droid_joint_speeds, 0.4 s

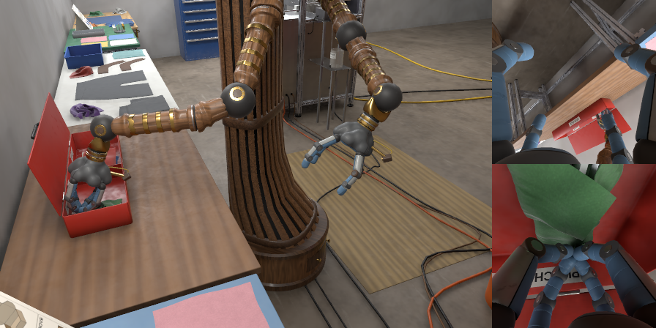R joints 77 46 79 74 -30 -62 -63, -290 -928 895, -25 -41 -88, 6 -91 40, 6, tips 0 -15 175, 10 1 174, 0 11 174, -6 -2 171. L joints -49 59 -34 27 65 -75 -169, 407 -547 990, -44 -39 -81, 70 -72 -2, 160, tips 0 89 179, 90 0 179, 0 -90 179, -90 0 179. Torso joints 529. Base. Camera 643 -1505 1599, -41 76 -51, 89 46 -3

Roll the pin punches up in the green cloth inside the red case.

[-0.03, 0.00, 0.00, 0.05, 0.00, -0.03, 0.00, 0.94, 0.000, -0.033, 0.020, 0.050, 0.000, 0.029, 0.001, 0.052, 0.029, -0.048, 0.000, 0.029, 0.00, 0.00, 0.00, 0.00, 0.00, 0.00, 0.00, 0.18, 0.000, 0.000, 0.000, 0.000, 0.000, 0.000, 0.000, 0.000, 0.000, 0.000, 0.000, 0.000, 0.000, 0.000, 0.000, 0.000]
